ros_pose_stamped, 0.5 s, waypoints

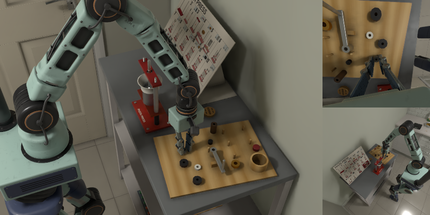R 448 -59 32, 0 0 -100, -99 -17 0, 18. Base. Camera 82 -848 1089, 24 66 -71, 94 -35 -1
pose: {position: {x: 0.4475, y: -0.0589, z: 0.0316}, orientation: {x: 0.765, y: -0.644, z: 0.001, w: 0.002}}
gripper: {position: 0.0180}
base: {forward: 0.0000, left: 0.0000, turn_left: 0.000}

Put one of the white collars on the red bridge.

pose: {position: {x: 0.4418, y: -0.0389, z: 0.1183}, orientation: {x: 0.771, y: -0.637, z: 0.002, w: 0.000}}
gripper: {position: 0.0089}
base: {forward: -0.0001, left: 0.0000, turn_left: 0.000}
